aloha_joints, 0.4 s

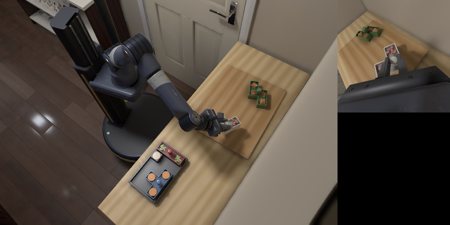R joints 28 50 67 -123 -57 -99, 672 -143 130, 57 49 -66, 66 -75 1, 21. Torso joints 504. Base. Camera 713 -660 1175, -26 41 -88, 92 38 -9
[0.480, 0.868, 1.174, -2.151, -0.987, -1.732, 0.19, 0.504, 0.000, 0.000, 0.000]

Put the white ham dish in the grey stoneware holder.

[0.640, 0.720, 1.407, -2.081, -0.865, -1.764, 0.00, 0.504, 0.000, 0.000, 0.000]
